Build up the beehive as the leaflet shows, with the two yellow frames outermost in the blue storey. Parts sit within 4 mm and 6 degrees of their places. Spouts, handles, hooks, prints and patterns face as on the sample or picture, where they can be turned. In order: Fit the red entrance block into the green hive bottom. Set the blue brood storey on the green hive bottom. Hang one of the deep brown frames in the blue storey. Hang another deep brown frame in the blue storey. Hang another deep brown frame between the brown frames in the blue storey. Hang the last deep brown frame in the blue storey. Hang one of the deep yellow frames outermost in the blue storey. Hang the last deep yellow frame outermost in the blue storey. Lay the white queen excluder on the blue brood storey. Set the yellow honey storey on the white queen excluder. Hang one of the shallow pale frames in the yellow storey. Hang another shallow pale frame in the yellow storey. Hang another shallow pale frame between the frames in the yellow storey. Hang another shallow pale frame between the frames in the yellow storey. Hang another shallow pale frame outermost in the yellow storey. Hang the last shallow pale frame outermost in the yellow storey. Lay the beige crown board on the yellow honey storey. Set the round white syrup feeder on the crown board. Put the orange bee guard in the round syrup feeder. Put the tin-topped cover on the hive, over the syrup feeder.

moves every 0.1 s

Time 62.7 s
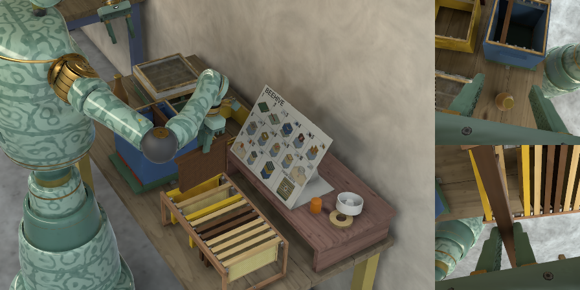C539 R491827651488599490564500423016e467776591 L420821789529582450415499448062e333794816

R475488536500480500500
R474495536500480500500
R474498536500480501500
R474499535500480501500
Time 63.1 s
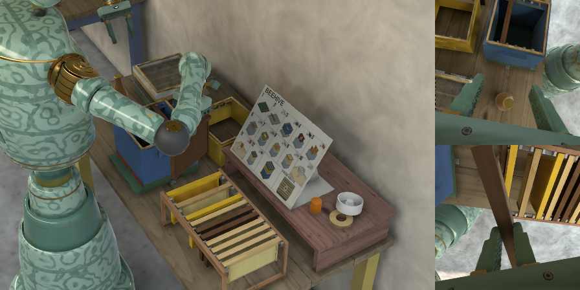C539 R481824666492599486583499444016e475779602 L420821789529582450415499448062e334794816

R474499535500481500500
R474499536501481500500
R475500536501481500500
R474500535500480501500
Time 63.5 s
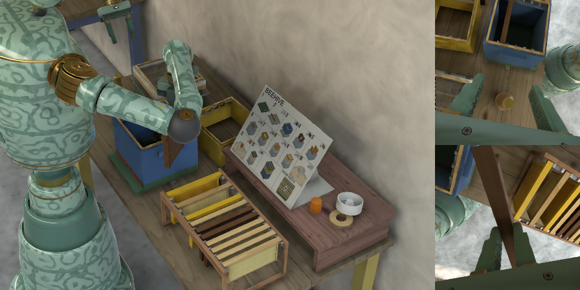C539 R470824681496599485595499470016e481782618 L420821789529582450415499448062e334794816

R474501535500480500500
R474502535500481500500e508497545
R474503535500481501500
R475503535501481501500
